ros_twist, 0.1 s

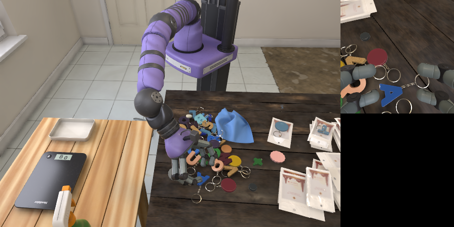R 563 592 800, -17 70 -70, 98 21 -2, 48, tips 18 -32 131, 18 32 130, -18 32 131, -18 -32 130. Camera 869 831 1379, -47 -57 -67, -76 65 -3

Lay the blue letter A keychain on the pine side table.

twist: {linear: {x: -0.012, y: -0.029, z: 0.009}, angular: {x: 0.02, y: -0.13, z: 0.21}}
gripper: {position: 0.048}
thumb: {thumb_x: 0.000, thumb_y: 0.000, thumb_z: 0.000}
index: {index_x: 0.000, index_y: 0.000, index_z: 0.000}
middle: {middle_x: 0.000, middle_y: 0.000, middle_z: 0.000}
ring: {ring_x: 0.000, ring_y: 0.000, ring_z: 0.000}
